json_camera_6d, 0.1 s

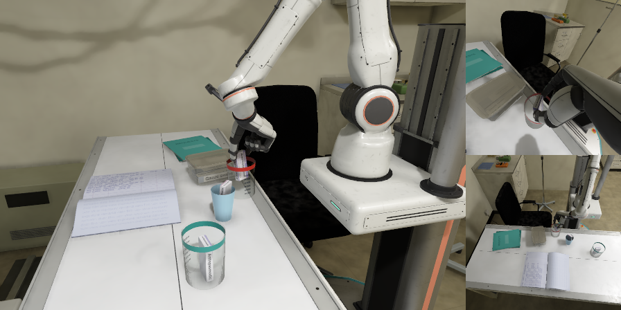R 28 -8 1061, -26 76 60, 72 -26 64, 24, tips 21 35 177, 22 99 178, 9 62 103, -14 57 92, -31 55 83. Camera 540, 0 -93 -37
{"arm": {"position": [0.028, -0.008, 1.061], "rotation": [-0.644, -0.596, 0.479, 0.719, -0.260, 0.644], "gripper": 0.024, "thumb": [0.021, 0.035, 0.177], "index": [0.022, 0.099, 0.178], "middle": [0.009, 0.062, 0.103], "ring": [-0.014, 0.057, 0.092], "little": [-0.031, 0.055, 0.083]}}

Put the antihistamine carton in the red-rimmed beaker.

{"arm": {"position": [0.028, -0.002, 1.063], "rotation": [-0.646, -0.593, 0.481, 0.719, -0.259, 0.645], "gripper": 0.023, "thumb": [0.021, 0.036, 0.177], "index": [0.022, 0.098, 0.178], "middle": [0.009, 0.062, 0.103], "ring": [-0.014, 0.057, 0.092], "little": [-0.030, 0.055, 0.083]}}
